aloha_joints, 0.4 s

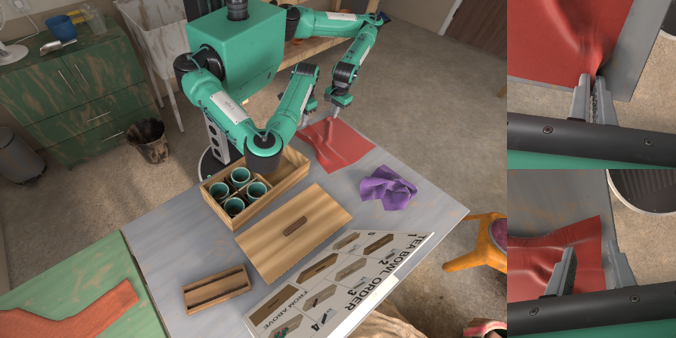R joints 85 14 -89 125 -95 93 35, 352 27 74, 2 0 -100, -97 23 -2, 35. L joints 75 56 -88 134 75 -88 -21, 406 214 13, 3 0 -100, -99 16 -2, 4. Torso joints 499. Base. Camera 772 -667 800, -43 42 -80, 73 69 -3
[1.306, 0.978, -1.533, 2.339, 1.310, -1.540, -0.373, 0.04, 1.492, 0.236, -1.554, 2.186, -1.656, 1.626, 0.612, 0.32, 0.499, 0.000, 0.000, 0.000]

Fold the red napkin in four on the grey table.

[1.298, 0.978, -1.540, 2.334, 1.306, -1.536, -0.375, 0.06, 1.429, 0.239, -1.627, 2.178, -1.753, 1.590, 0.647, 0.32, 0.499, 0.000, 0.000, 0.000]
